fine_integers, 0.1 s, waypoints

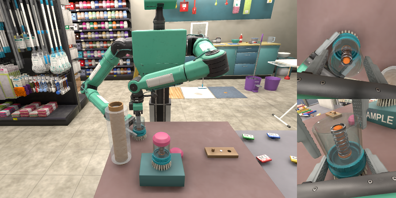R 410 -104 36, 42 86 -29, 89 -45 -1, 75. L 410 -105 97, 0 -1 -100, 99 16 0, 77. Camera 1229 32 573, -92 -9 -38, -9 100 -3
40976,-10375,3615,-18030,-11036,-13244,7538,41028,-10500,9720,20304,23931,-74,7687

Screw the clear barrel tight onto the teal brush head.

40975,-10359,3619,-17896,-11105,-13322,7000,41029,-10500,9720,13871,28158,-56,7687
